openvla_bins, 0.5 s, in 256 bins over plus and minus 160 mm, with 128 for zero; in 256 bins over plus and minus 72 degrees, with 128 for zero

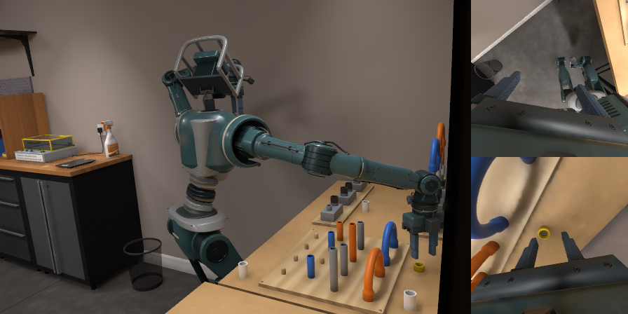R 541 274 1133, 7 98 20, 97 -12 21, 47. L 9 -217 1856, 8 98 20, 24 18 -95, 110. Base. Camera 585, -8 -98 -21

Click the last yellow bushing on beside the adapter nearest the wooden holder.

121 146 131 127 127 128 110 128 128 128 128 128 128 255 128 128 128
